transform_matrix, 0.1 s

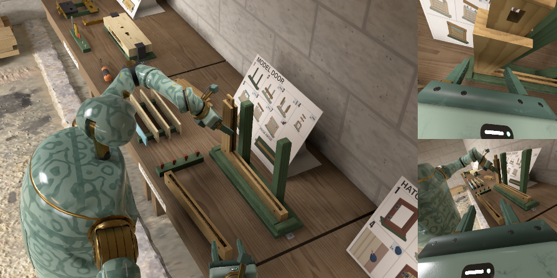R 387 -295 257, 17 97 -16, 99 -17 -1, 54. L 561 263 182, 67 12 -74, 18 -98 1, 78. Base. Camera 106 -1068 1323, 22 73 -65, 96 -29 0
right matrix: 0.037 0.985 0.167 0.387 0.158 -0.170 0.973 -0.295 0.987 -0.010 -0.162 0.257; gripper: 0.054
left matrix: 0.724 0.179 0.666 0.561 0.137 -0.984 0.116 0.263 0.676 0.007 -0.737 0.182; gripper: 0.078
base: 0.000 0.000 0.000

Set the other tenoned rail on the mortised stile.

right matrix: 0.036 0.985 0.167 0.387 0.158 -0.170 0.973 -0.295 0.987 -0.009 -0.162 0.257
left matrix: 0.725 0.179 0.665 0.533 0.136 -0.984 0.117 0.256 0.675 0.006 -0.738 0.198
